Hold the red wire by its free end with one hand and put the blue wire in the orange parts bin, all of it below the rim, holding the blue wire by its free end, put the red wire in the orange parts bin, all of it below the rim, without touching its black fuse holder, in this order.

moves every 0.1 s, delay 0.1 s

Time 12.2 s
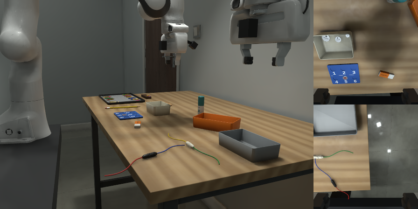C511 R558506393500600500532500405080e462416331 L516511518500600500532500405080e407416493

hold
R497502500 L500501497500503500500
R493504499500499500494 L500504493500508501494
R485508498500498500500 L500508484500517502500
R477512498500497500487 L500512476500526503493
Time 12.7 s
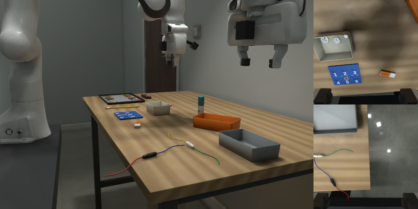C511 R555507393500600500533500406080e461416331 L516512516499600500523500403074e407416493

R468517497500496500500 L500515467500535504500
R462520497500496500481 L501518461500543504494
R457523497500495500500 L501520457501546505500
R456523496500495500493 L501520457503547505493
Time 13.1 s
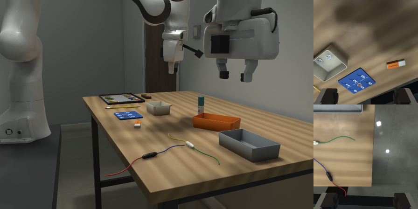C511 R540515392500600500539500408061e454414328 L516519500493600502465500406061e410417491

R457523495500495500500 L501520456503548504500
R457523496500495500493 L501521456503547503493
R457523497500495500500 L501521457504547502500
R457523496500495500494 L501520457505547501494
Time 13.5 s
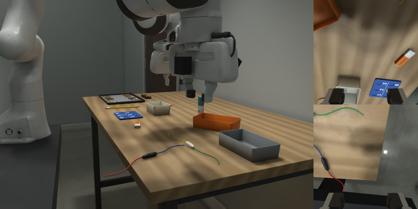C511 R521526390501600500546500411047e445412325 L517529481493599513411500455047e416420488

R457523496500495501500 L502520456505547500500
R457523496500495501493 L502521457505547499493
R457523496500495500500 L502521457505547499500
R457523496500495500494 L502521456504547498494
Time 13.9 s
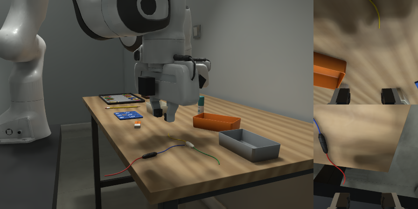C511 R502536388500600500553500415034e439412322 L518538462506597522404500528034e421422484

R458523496500495500500 L503521456503547497500
R458523496500495500495 L502521456503547496495
R461521496500495501500 L501518460502543495500
R467519497500496501500 L502516466501536496500
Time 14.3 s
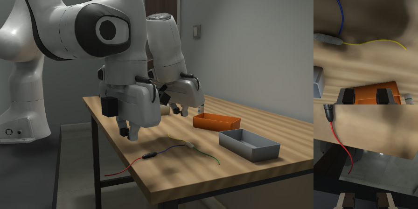C511 R483546386501600500559500419023e435412322 L519547442525595516448499585023e427427481

R475514498500497500500 L502512475500527497500
R484508498500498500500 L501508483499517498500
R491504499 L501504492499508498500
R497502500
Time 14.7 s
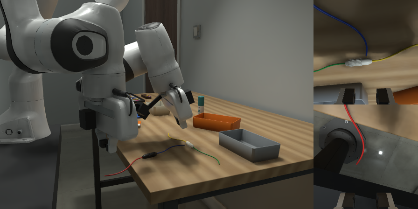C511 R473551385501600500562500422023e435412324 L519551431533594506483500598023e432431480

L500500500500500500500
L500500501
hold
R500504501 L500503501499499501500
R500510503 L500508501499499503500
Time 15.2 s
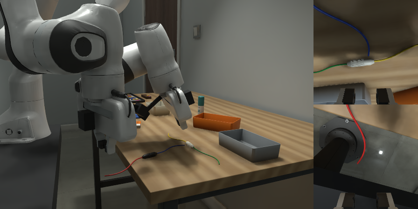C511 R473552385500600500562500422023e435412324 L519552431534594506484500599023e432431480

R501519504499502500500 L499515502499498504500
R501528506500503500500 L498521502499497506500
R500529506501502500500 L499523502499497506500
R500523504 L500520501499498504500
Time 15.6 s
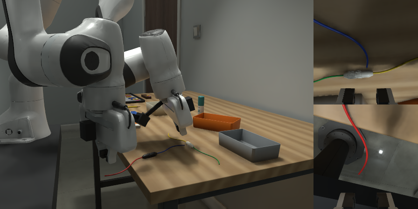C511 R473560387500600499560499420023e446414334 L519558432527596505481500598023e436434481

R500516502501501500500 L499514500
R500513500 L499512500
R500508500 L499509500
R500505500 L500505499
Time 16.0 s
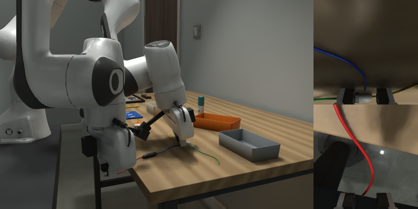C511 R473567388500600500559499419023e457418343 L519565432524597505479500598023e441439481

R500500500500500500500 L500500500
hold
L500500500
hold
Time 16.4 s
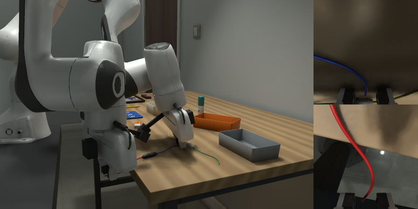C511 R473568388500600500559500419023e458419343 L518566432524597505479500598023e441439481

hold
hold
R500501500500500500491 L500500500500500500491
hold
R500501500
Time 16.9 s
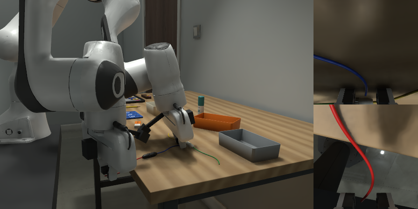C511 R473568388500600500559500419023e458419344 L518566432524597505479500598023e441439481

hold
R500500500500500500486 L500500500500500500486
hold
hold
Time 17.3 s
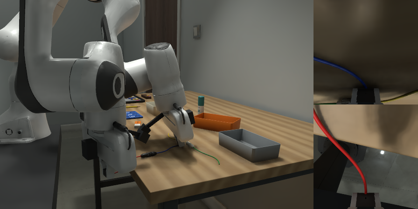C511 R473569388500600500559500419000e458419344 L518566432524597505479500598000e441439481

hold
R500499500 L500499500
R500494500 L500494500
R500488500 L500488500
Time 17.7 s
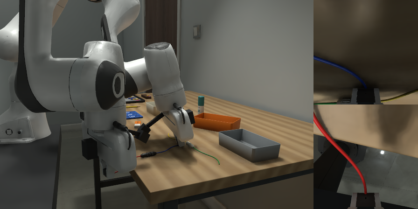C511 R473568388500600500559500419000e458419344 L518565432524597505479500598000e441439481

R500481501 L500481500
R501476500 L500476500
R503473501500499500500 L502473503500498501500
R508472505500496500500 L504473508498493501500
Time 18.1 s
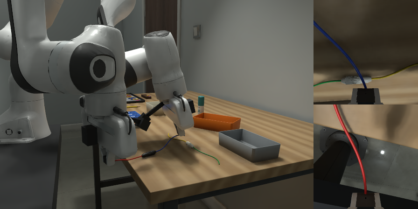C511 R473559388500600500559500419000e449415336 L518556432524597505479500598000e437434482

R515473510501493500500 L508476516497488502500
R524478515501490499500 L511481522496483502500
R530484518501487499500 L514487526495479502500
R533487519502486500500 L515490529495477502500
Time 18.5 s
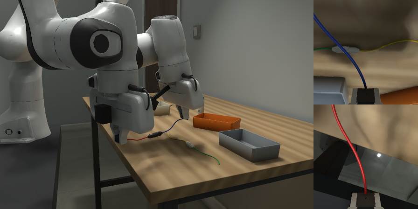C511 R482549393501600502569501428000e439412329 L522547440521598505458505591000e431430485

R533487520502486500500 L515489529495476501500
R534487521502487500500 L514489527495476501500
R534487522503487499500 L514489528496477502500
R534487522503486499500 L514489527496477502500
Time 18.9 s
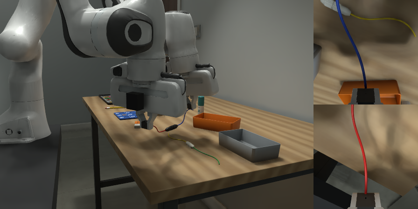C511 R496543402500600505583503445000e446413331 L528542453517598504428510569000e430428489

R534488522502486499500 L514489526496477502500
R534488524503487498500 L514490526496477502500
R534488524503487498500 L514490525497477502500
R534487525503486499500 L514490525497477502500
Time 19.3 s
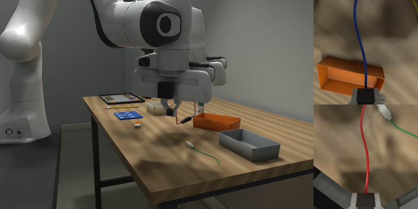C511 R511538412500600509593503465000e454415335 L535537464512599503408510537000e430429491

R534489526503487499500 L514491524497477501500
R534492526503487498500 L514493524498476502500
R533494527503486498500 L514495523498477502500
R533497527503487498500 L515497523498477502500
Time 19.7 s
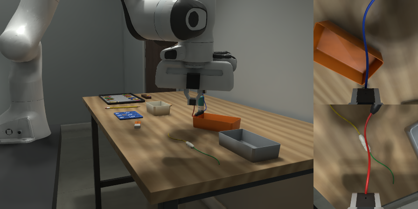C511 R526533424499599512599503486000e464419340 L541533475508600502400508501000e431430493

R533499528503487497500 L514499523498477502500
R532500529503486497500 L514500522498477502500
R532500530503486498500 L515500521499477502500
R531500531503487498500 L516500521499477502500
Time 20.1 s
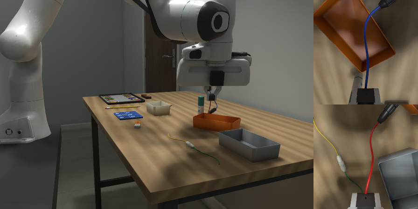C511 R541533437499599516600500508000e475427346 L547533486504600501407504465000e435434495

R531500530503487497500 L515501520499477502500
R529500529503488497500 L514500520499478502500
R525500525503490497500 L513500517500481501500
R517500518502493498500 L509500511500487501500
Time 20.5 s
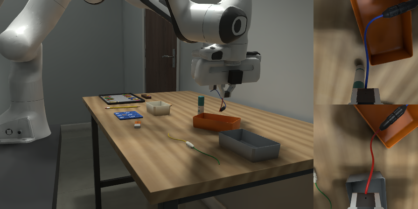C511 R554533450498598519596496528000e486437353 L554533494501600500425501434000e441439496

R509499511502496499500 L505499506500493501500
hold
R501500501
hold
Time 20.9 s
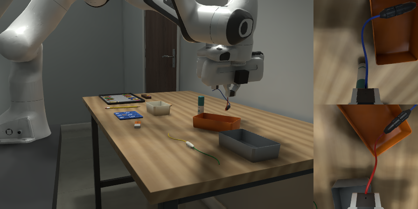C511 R558533454498598520594495533000e490443355 L556533497499600500431500427000e443442497

L500500500
hold
hold
hold
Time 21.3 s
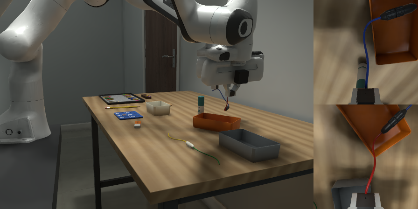C511 R558533454499598521594494533000e490443355 L556533497500600500431500427000e443442496

hold
R500500500500499500500
hold
hold
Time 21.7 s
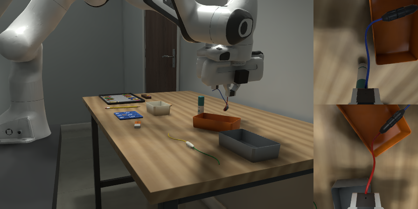C511 R558533454499598521594494533000e490443355 L556533497500600500431500428000e443442496

hold
hold
hold
R500504499 L501504499
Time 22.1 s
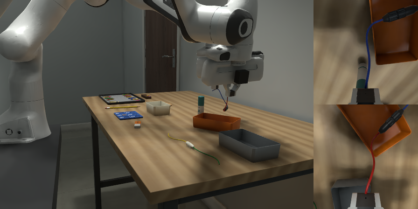C511 R558533454499598521594494533000e490443355 L556533497500600500431500428000e443442496

R501508498 L502510498
R503515496 L503518496
R505520494 L503523494500499500500
R505522494 L502525492501498500500
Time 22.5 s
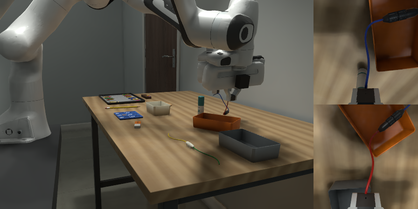C511 R559537453499598521594494533000e491444355 L556539496499600500431500427000e444444496

R505519495 L498525491502497501500
R503513497500500501500 L490520488503494504500
R503509499499500503500 L482516485505491506500
R502504500499500503500 L479512484506490507500
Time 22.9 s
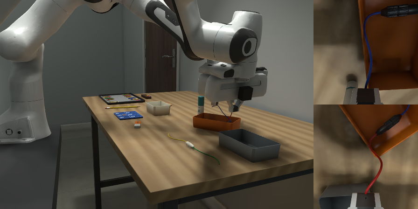C511 R561545451497598520594496534000e493447356 L554549491495600504437500422000e448448494

R501503502500500503500 L479513485506491508500
R501502502 L484516489504493506500
R500502501500500501500 L489520492502496504500
R499502501 L495521495501498502500
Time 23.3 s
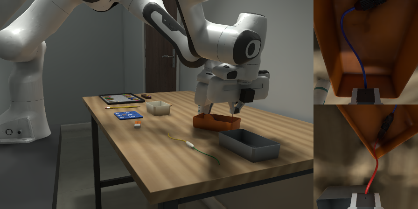C511 R562546451494598520594499533000e495450356 L546555485485598509448500415000e448448489

R500502500 L499521495
L499517497
L499512500
L499505503
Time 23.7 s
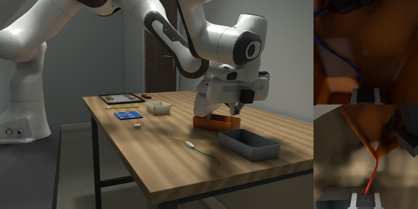C511 R561547451493598520594500533000e495450357 L545563484483598510448500414000e451452488

L498501506
L498498508
L498499506
R500501500 L499499503
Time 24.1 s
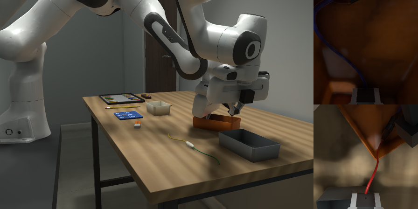C511 R561547451493598520594500533000e495450357 L544564486484598510448500414000e451452489

hold
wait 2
L500500500500500500526
hold
hold
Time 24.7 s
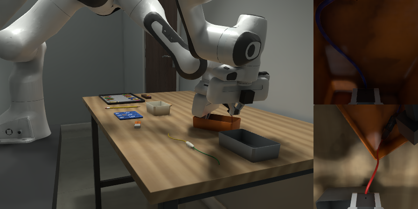C511 R561547451493598520594500533000e495451357 L544564486484598510448500414000e450451489

hold
hold
hold
hold
L500497501
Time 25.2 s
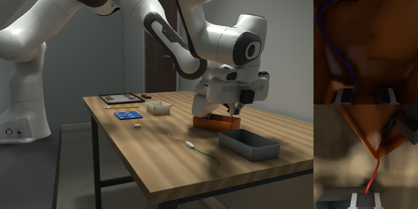C511 R561547451493598520594500533000e495450357 L544564486484598510448500414026e450451489

L501492502
L502483503
L502475505
L500468507
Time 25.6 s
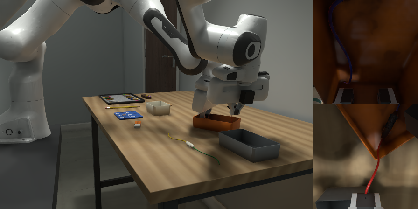C511 R561547451493598520594500533000e495450357 L544559487484598510448500414026e449450490

L497466508
L496472507
L497482505
L498493503
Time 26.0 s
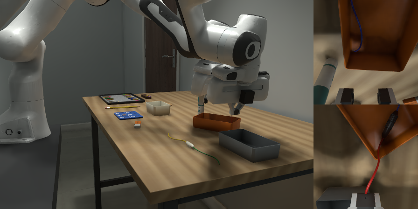C511 R561547451493598520594500533000e495451357 L543545491484598510448500414026e444442491

hold
L500499500
hold
hold
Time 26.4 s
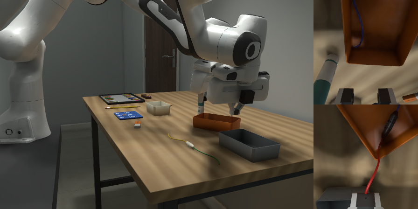C511 R561547451493598520594500533000e495451357 L543544491484598510448500414026e443441491

hold
R497500500499505501500 L496498506500500500504
R494500501498512502500 L490495513499500499514
R489501502497521502500 L481489524498499497500
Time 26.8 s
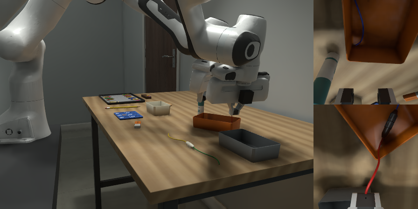C511 R561547451493598519596501528000e495450357 L542544493484598510448500415026e443441491

R485503501496529504500 L475485531498499496522
R482502503496535505500 L471482535498500496500
R482502506496537504500 L470483536497500496510
R481503509496538504500 L470483537497499496500
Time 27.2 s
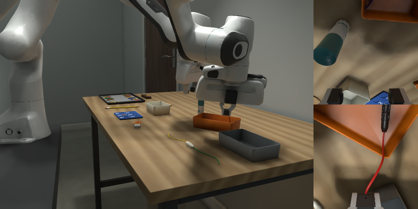C511 R554548452496599517598508480000e490447360 L530537506490599507448500414059e432431495

R482503512497539504500 L471483537498499497509
R484503513497539504500 L473484533498500497500
R484503516497539504500 L475485531498500497506
R487502520497539504500 L479488527498500498500
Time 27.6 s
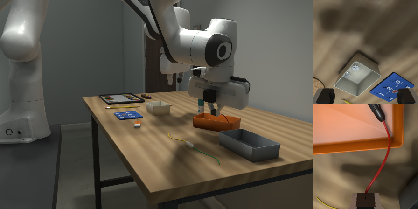C511 R546549458498599514568511427000e483446366 L518530522496600503449500414075e419422498

R490503521498539503500 L483490522499500498504
R493503522498539503500 L486492518499500498500
R495502524498539503500 L488492515
R501502524498539502500 L492496511499499500500
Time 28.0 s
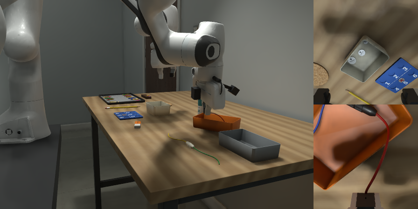C511 R542550467500599511512510401000e478450374 L510525531500600501449500414079e411418498

R506503523499539502500 L495498506
R511503523499539501500 L498499503500500500500
R513504522499537501500
R512508518500530501500
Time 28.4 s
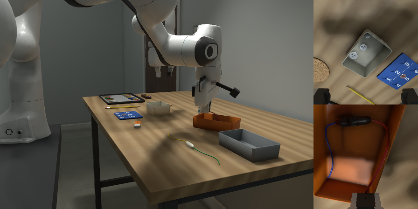C511 R545551478503600507452507412000e476461382 L508524534500600500449500414079e409418498

R511513513500521500500
R510520509500511500500
R508523505501503500500
R505521502
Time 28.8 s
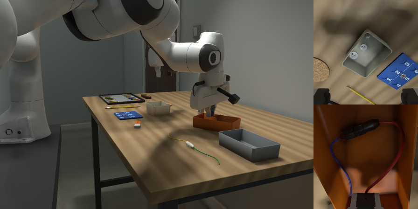C511 R550558483503600505430506429000e478477386 L508524534500600500449500414079e409418498

R500514502
R494508502 L499500500
R490503501
R489500502
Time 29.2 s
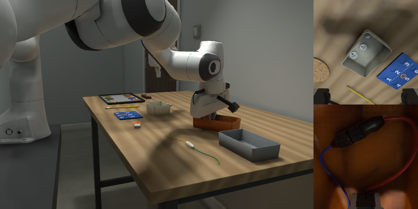C511 R549564483503600506430507429000e479482386 L508524534500600500449500414079e409418498

R491500501
hold
R499499500 L500500500
hold
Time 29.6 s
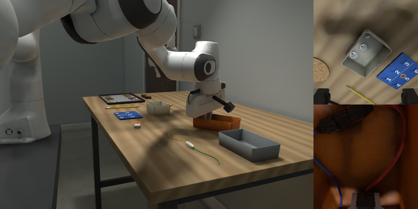C511 R546564484504600506430507429000e477479387 L508524534500600500449500414079e409418498

hold
R500500500500500500522
hold
hold
hold
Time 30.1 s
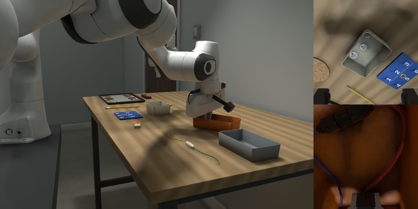C511 R546564484504600506430507429011e477479387 L508524534500600500449500414079e409418498

hold
hold
R499499500
R497497501
R495491501
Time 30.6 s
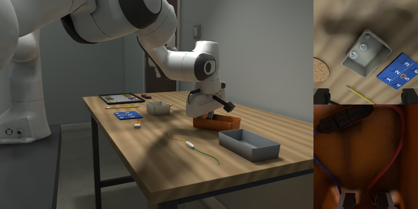C511 R546564484504600506430507429022e477478387 L508524534500600500449500414079e409418498

R492485501
R491477499500500500508
R490471497
R492463493500500500530
